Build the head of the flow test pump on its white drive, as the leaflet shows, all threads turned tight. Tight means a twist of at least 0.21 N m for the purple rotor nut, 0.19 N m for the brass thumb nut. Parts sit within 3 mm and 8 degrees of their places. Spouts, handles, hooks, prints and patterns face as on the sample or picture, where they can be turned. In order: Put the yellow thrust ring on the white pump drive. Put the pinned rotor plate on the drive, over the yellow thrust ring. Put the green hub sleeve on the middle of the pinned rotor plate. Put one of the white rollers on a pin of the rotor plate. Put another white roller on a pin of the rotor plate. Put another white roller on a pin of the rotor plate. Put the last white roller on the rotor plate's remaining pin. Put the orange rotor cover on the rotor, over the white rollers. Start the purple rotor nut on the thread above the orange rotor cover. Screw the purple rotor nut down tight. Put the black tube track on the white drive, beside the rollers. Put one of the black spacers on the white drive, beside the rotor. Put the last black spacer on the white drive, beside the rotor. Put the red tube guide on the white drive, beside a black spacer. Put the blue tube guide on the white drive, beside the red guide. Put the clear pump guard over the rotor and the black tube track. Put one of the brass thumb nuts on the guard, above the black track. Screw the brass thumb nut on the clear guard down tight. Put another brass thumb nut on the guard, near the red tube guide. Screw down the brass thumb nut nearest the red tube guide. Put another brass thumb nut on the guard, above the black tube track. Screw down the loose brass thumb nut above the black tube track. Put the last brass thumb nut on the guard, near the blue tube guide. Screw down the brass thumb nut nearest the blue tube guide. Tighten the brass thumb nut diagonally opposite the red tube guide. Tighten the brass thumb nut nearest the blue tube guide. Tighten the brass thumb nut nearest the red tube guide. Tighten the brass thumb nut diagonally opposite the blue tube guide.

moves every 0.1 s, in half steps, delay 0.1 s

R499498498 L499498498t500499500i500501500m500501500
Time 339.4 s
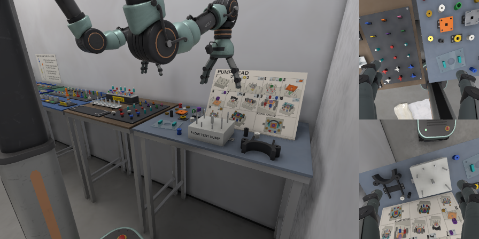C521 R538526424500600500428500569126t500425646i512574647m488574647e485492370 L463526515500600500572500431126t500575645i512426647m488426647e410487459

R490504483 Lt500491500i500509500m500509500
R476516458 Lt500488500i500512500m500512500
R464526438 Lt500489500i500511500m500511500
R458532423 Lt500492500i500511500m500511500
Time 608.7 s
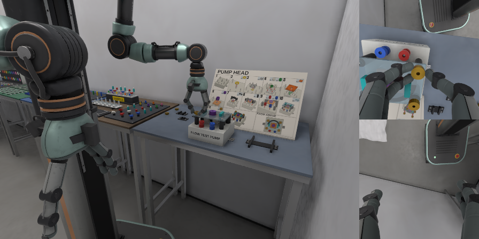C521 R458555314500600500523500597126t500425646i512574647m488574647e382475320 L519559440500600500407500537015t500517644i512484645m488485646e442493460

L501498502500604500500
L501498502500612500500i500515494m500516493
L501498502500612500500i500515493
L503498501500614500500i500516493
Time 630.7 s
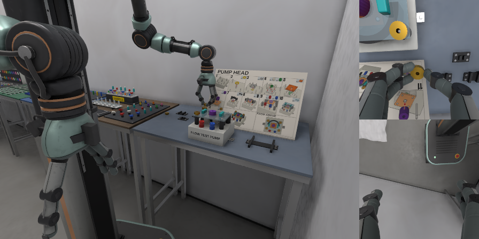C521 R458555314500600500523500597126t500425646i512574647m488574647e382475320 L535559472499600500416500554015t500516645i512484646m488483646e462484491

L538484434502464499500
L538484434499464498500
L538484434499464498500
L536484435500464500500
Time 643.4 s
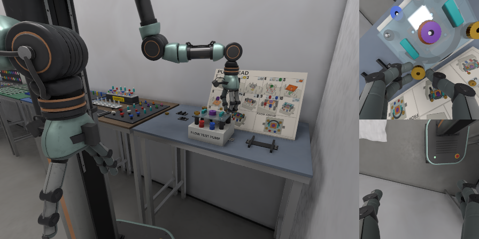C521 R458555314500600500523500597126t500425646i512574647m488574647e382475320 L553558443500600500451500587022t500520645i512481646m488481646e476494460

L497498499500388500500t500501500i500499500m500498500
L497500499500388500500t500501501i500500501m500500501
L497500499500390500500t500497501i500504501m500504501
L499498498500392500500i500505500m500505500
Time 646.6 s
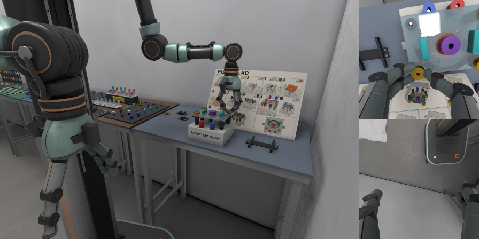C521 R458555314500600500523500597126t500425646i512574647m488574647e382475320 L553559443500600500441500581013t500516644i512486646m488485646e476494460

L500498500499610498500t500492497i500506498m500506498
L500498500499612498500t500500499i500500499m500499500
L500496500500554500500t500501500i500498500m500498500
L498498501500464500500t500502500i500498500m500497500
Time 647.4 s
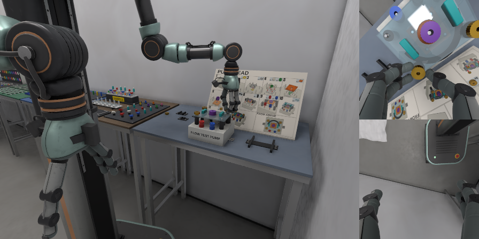C521 R458555314500600500523500597126t500425646i512574647m488574647e382475320 L553558443500600500452500588021t500520644i512482646m488482646e476494460

L497500499500388500500i500498500m500499500
L497498499500390500500t500502501i500500501m500499501
L497498499500390500500t500498501i500504500m500503501
L497498499500390500500t500497501
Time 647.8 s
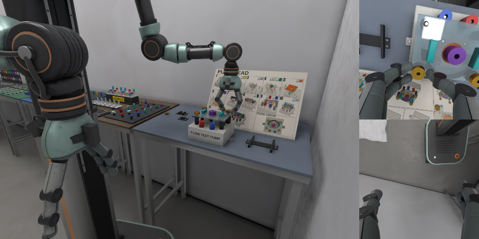C521 R458555314500600500523500597126t500425646i512574647m488574647e382475320 L553559443500600500403500523023t500521645i512481647m488481646e476494460

L497498499500446500500t500496500m500504500
L498498501500536500500t500498499m500502499
L499498503500592500500t500492496i500508497m500508497
L499500503500610500500t500489495i500510496m500509496
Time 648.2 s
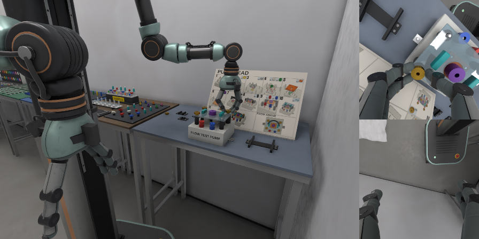C521 R459555314500600500523500597126t500425646i512574647m488574647e382475320 L553558443500600500401500511017t500518645i512484647m488484647e476494460

L499498503500610500500t500489496i500510496m500509497
L499498503500612500500t500488495i500510496m500509496
L501498502500612500500t500487495i500511496m500510496
L501498502500612500500
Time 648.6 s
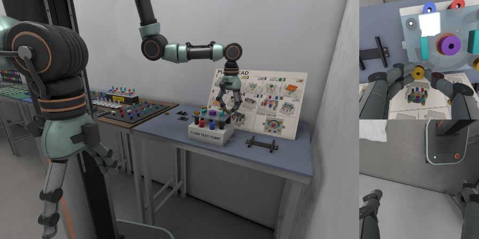C521 R458555314500600500523500597126t500425646i512574647m488574647e382475320 L553559443500600500441500581014t500516644i512486646m488485646e476494460

L500498500500598500500t500494498i500505499m500505499
L500498500500578500500t500501500i500499500m500499500
L500498500500548500500t500502500i500498500m500498500
L498498501500522500500t500503500i500497500m500497500
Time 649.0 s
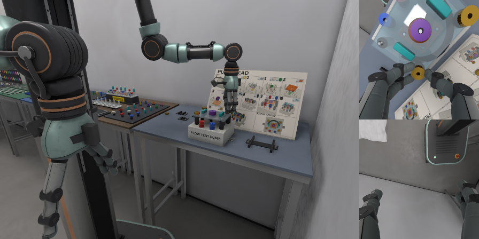C521 R458555314500600500523500597126t500425646i512574647m488574647e382475320 L553559443500600500502500600016t500518645i512484646m488484646e476494460

L498498501m500497500
Li500498500
Lt500500499
L498498501500474500500t500499500
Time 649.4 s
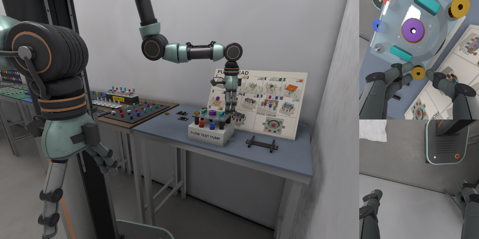C521 R458555314500600500523500597126t500425646i512574647m488574647e382475320 L554559443500600500507500600021t500520644i512482646m488481646e476494460

L497498499500434500500
L497498499500406500500t500501501i500498500m500499500
L497498499500398500500i500498500m500498500
L497498499500400500500t500502500i500498500
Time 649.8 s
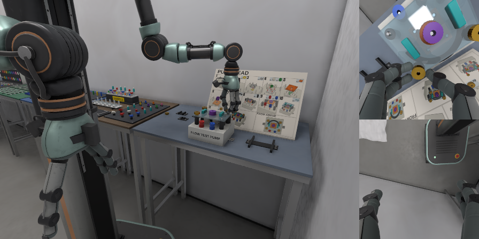C521 R458555314500600500523500597126t500425646i512574647m488574647e382475320 L553559443500600501449499586023t500520645i512480646m488480646e476494460

L497498499499400498500
L497500499499398498500t500501500
L497500499500396500500t500501501
L497498499500400500500t500497501i500504501m500504501
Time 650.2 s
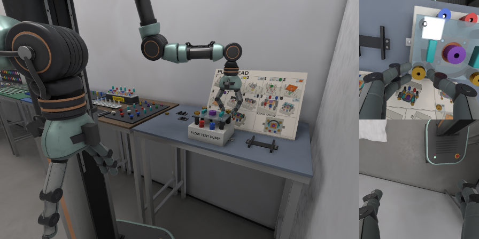C521 R458555314500600500523500597126t500425646i512574647m488574647e382475320 L553559443500600500404500528026t500522645i512479646m488479646e476494460

L497498499500398500500t500496500i500504500
L498498501500456500500t500495500i500505500m500504500
L498498501500538500500t500496499i500503499m500503499
L498498501500594500500t500489496i500509497m500508497
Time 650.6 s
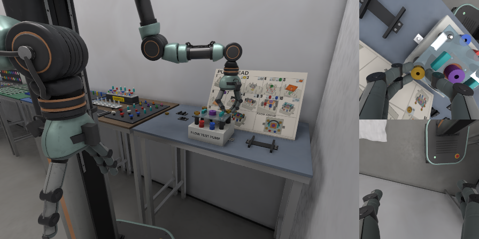C521 R458555314500600500523500597126t500425646i512574647m488574647e382475320 L553559443500600500400500500017t500518645i512483647m488483647e476494460

L499500503500610500500t500485493i500512495m500512495
L501498502500612500500t500486494i500510496m500511496
L501498502500614500500t500487495
L501498502500612500500i500509497
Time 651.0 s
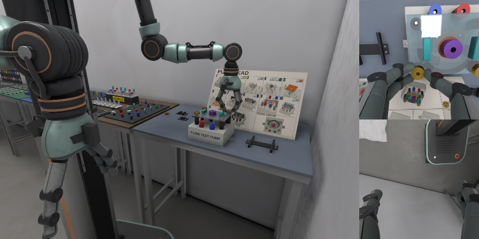C521 R458555314500600500523500597126t500425646i512574647m488574647e382475320 L553559443500600500433500574014t500516645i512485646m488485646e476494460

L500498500500610500500t500488495
L500498500500610500500t500494498i500504499m500505499
L502498499500612500500t500501500i500499500m500499500
L500498500500556500500t500502500i500498500m500498500
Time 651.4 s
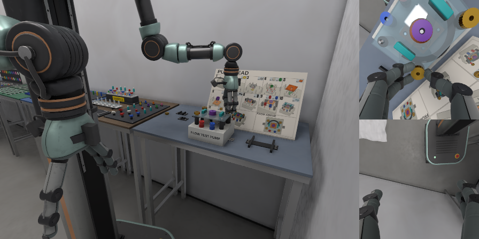C521 R458555314500600500523500597126t500425646i512574647m488574647e382475320 L553559443500600500509500600016t500517645i512484646m488484646e476494460

L498498501500464500500t500502500i500497500m500497500
L496498500500406500500t500502500i500497500m500497500
L496498500500392500500
L497498499500388500500
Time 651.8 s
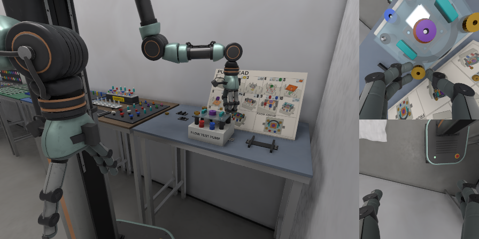C521 R458555314500600500523500597126t500425646i512574647m488574647e382475320 L553559443500600500460500592022t500520645i512481646m488481646e476494460

L497498499500390500500
L497500499500390500500t500501500i500499500m500499500
L497500499500390500500t500500501
L497498499500386500500t500496500i500504500m500504500
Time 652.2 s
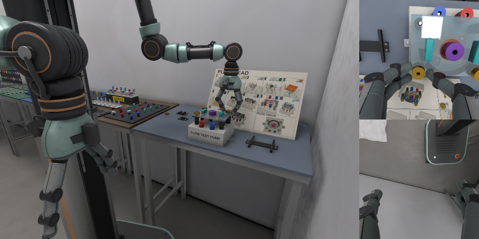C521 R458555314500600500523500597126t500425646i512574647m488574647e382475320 L553559443500600500406499534023t500520645i512480646m488480646e476494460

L499498498500386500500t500495500
L499498498499448498500
L498498501499536498500t500495498i500502499m500503499
L499498503500592500500t500485493i500509496m500510496
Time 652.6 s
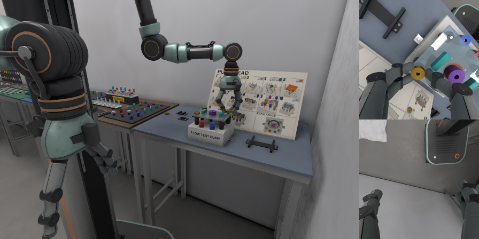C521 R458555314500600500523500597126t500425646i512574647m488574647e382475320 L553559443500600500400500501017t500517646i512483646m488483646e476494460

L499500503500610500500t500481491i500513495m500514495
L501498502500612500500t500486494i500509497m500510496
L501498502500612500500t500485494i500510497m500511496
L501498502500612500500
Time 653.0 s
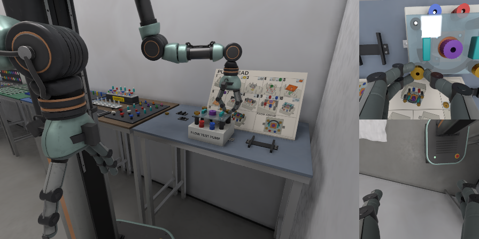C521 R458555314500600500523500597126t500425646i512574647m488574647e382475320 L553559443500600500432500573014t500515645i512485645m488485646e476494460

L502498499500614500500
L502498499500610500500t500493497i500505498m500505498
L502498499500612500500t500500499i500499500m500499500
L500498500500556500500t500502500i500498500m500498500
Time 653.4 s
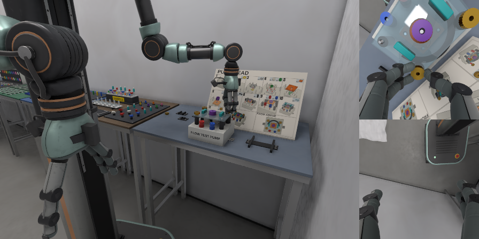C521 R458555314500600500523500597126t500425646i512574647m488574647e382475320 L553559443500600500509500600015t500516645i512484646m488484646e476494460

L497498499500464500500t500502500i500497500m500497500
L496498500500406500500t500502500m500497500
L496498500500392500500i500498500m500498500
L496498500500388500500
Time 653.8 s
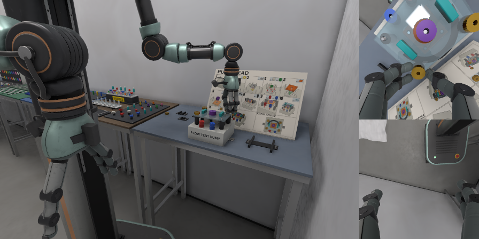C521 R458555314500600500523500597126t500425646i512574647m488574647e382475320 L553559443500600500460500592021t500520645i512481646m488481646e476494460

L497498499500390500500
L497500499500390500500t500502500m500499500
L497500499500388500500t500501501i500499501m500499501
L497498499500388500500t500496501i500503501m500503501
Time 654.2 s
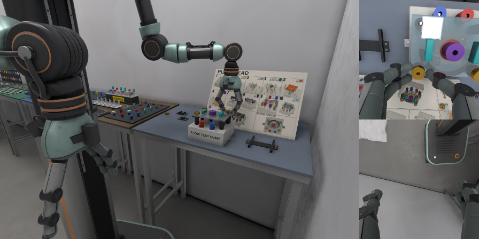C521 R458555314500600500523500597126t500425646i512574647m488574647e382475320 L553559443499600500405500532023t500521645i512480646m488480646e476494460

L499498498500390500500
L499498498500446500500t500496500i500505500m500505500
L498498501502534499500t500496498i500503499m500503499
L499498503500592500500t500491496i500506498m500506498
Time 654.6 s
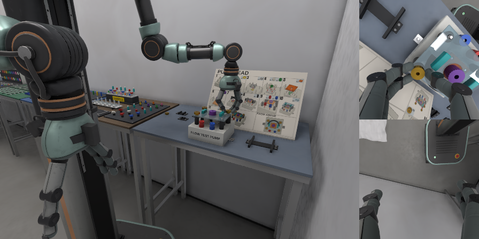C521 R458555314500600500523500597126t500425646i512574647m488574647e382475320 L553559443500600500400500500017t500517646i512483647m488483647e476494460

L499500503500612500500t500487494i500509496m500508496
L501498502499614498500t500489496i500508497m500507497
L501498502499610498500t500488495i500508497m500508497
L501498502500612500500t500486494i500509497m500509497
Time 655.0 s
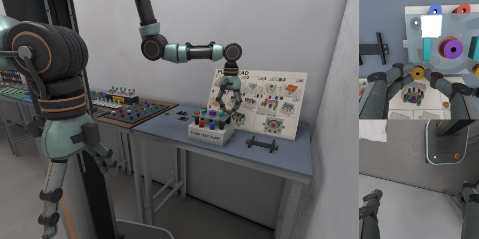C521 R458555314500600500523500597126t500425646i512574647m488574647e382475320 L553559443500600500432500574014t500516645i512484646m488485646e476494460

L500498500500612500500
L502498499500612500500t500494498i500505499m500504499
L502498499500612500500t500501500i500499500m500499500
L499498498500554500500t500502500i500498500m500498500
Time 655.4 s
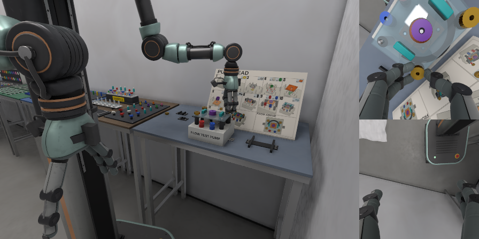C521 R458555314500600500523500597126t500425646i512574647m488574647e382475320 L554559443500600500509500600015t500516645i512484646m488484646e476494460

L497498499500464500500t500503500i500497500m500497500
L496498500500408500500t500503500i500497500m500496500
L496498500500390500500i500497500m500498500
L496498500500388500500i500499500m500499500
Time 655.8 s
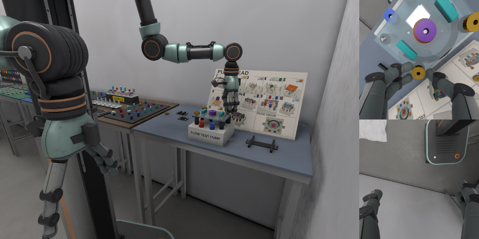C521 R458555314500600500523500597126t500425646i512574647m488574647e382475320 L553559443500600500461500592023t500520645i512480646m488481646e476494460

L497498499500388500500t500501500i500499500m500499500
L497500499500390500500t500502500i500499500
L497500499500388500500t500499500i500500501
L497498499500386500500t500495500i500504500m500504500
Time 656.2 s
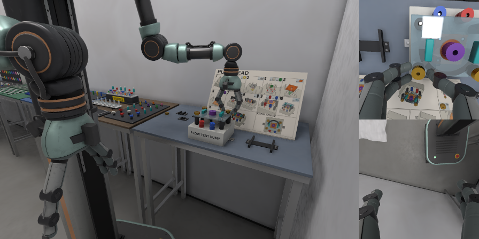C521 R458555314500600500523500597126t500425646i512574647m488574647e382475320 L553559443500600500405500533025t500521645i512479647m488480646e476494460

L499498498500390500500t500495500i500505500
L500498500500448500500t500496500i500505499
L498498501500534500500t500499500i500501500m500499500
L499498503500592500500t500488495i500508497m500507497
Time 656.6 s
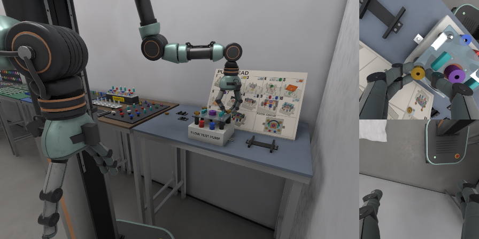C521 R458555314500600500523500597126t500425646i512574647m488574647e382475320 L553559443500600500400500500018t500518646i512483647m488483646e476494460

L499500503500610500500t500479490i500515494m500514494
L501498502500612500500t500478489i500516493m500516494
L501498502500614500500t500480490i500515494
L501498502500612500500t500481491
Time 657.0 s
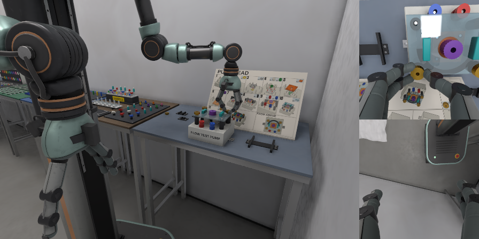C521 R458555314500600500523500597126t500425646i512574647m488574647e382475320 L553559443500600500433499574013t500515644i512485646m488485645e476494460

L503496501500610500500t500482492i500513495m500513495
L502498499500598500500t500491497i500506498m500506498
L502498499500578500500t500501500i500499500m500499500
L500498500500550500500t500501500i500498500m500498500
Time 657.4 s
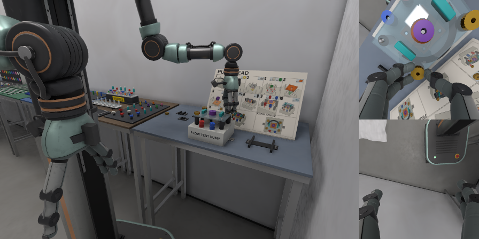C521 R458555314500600500523500597126t500425646i512574647m488574647e382475320 L553559443500600501498499600015t500516645i512485646m488484645e476494460

L500498500500522500500t500502500i500497500m500497500
Lt500502500m500497500
Lt500502499i500498500
Lm500500499
